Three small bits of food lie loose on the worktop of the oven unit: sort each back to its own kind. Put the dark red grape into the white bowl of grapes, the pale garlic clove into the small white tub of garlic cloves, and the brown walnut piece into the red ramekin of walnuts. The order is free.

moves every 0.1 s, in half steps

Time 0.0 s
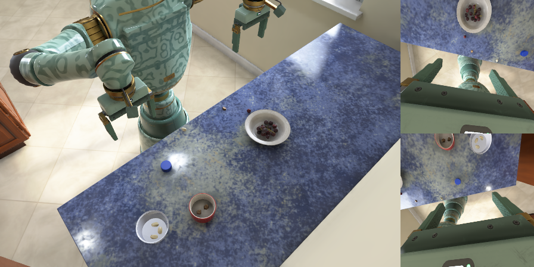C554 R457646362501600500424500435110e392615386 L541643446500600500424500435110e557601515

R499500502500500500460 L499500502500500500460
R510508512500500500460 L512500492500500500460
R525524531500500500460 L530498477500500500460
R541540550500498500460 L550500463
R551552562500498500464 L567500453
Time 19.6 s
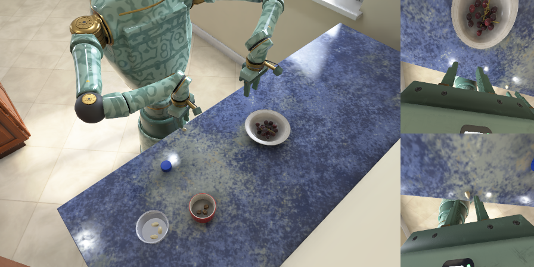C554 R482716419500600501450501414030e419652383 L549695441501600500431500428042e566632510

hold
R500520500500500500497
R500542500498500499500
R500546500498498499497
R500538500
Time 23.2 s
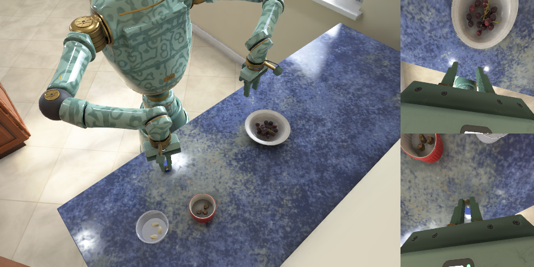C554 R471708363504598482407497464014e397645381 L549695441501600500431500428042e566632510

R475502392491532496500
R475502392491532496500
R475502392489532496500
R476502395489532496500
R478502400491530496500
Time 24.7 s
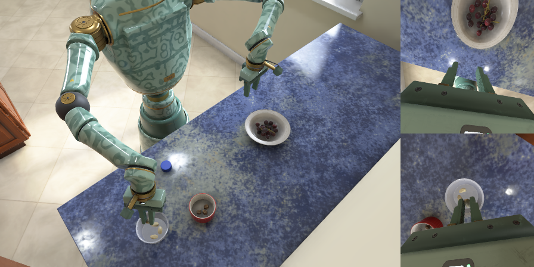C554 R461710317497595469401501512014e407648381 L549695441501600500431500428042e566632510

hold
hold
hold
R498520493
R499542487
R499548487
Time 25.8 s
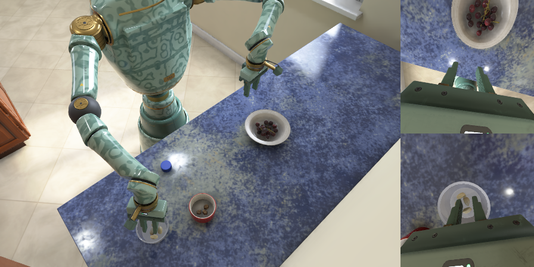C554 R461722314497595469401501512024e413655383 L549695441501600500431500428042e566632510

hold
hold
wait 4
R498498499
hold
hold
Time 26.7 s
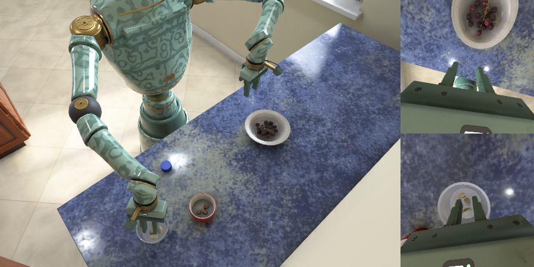C554 R461722314497595469401501512024e413655383 L549695441501600500431500428042e566632510

hold
R501468509
R499436519500500500521
R494414534e449450489 L499498502
R487412551
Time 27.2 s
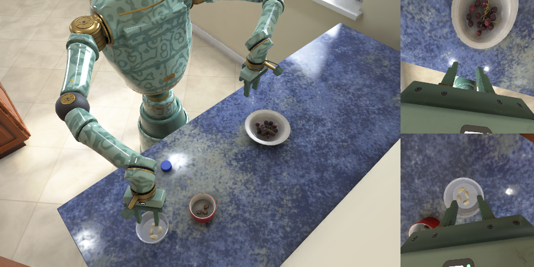C554 R460709319497595469401501512045e407649381 L549695441501600500431500428042e566632510

R477418571
R469432580
R470450572
R478466554
R489482530
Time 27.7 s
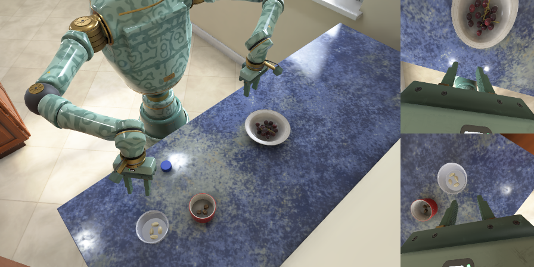C554 R454695335497595469401501511045e389640382 L549695441501600500431500428042e566632510

hold
hold
hold
hold
hold
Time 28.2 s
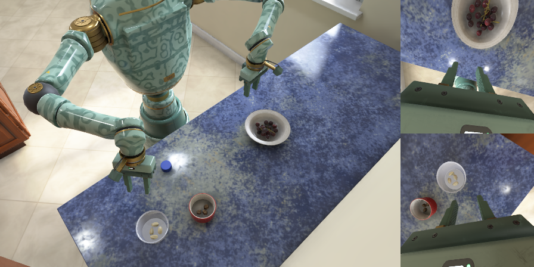C554 R454694336497595469401501512045e388640382 L549695441501600500431500428042e566632510

hold
hold
hold
hold
hold
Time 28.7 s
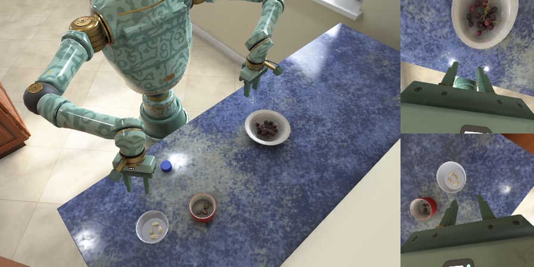C554 R454694336497595469401501512045e388640382 L549695441501600500431500428042e566632510

done
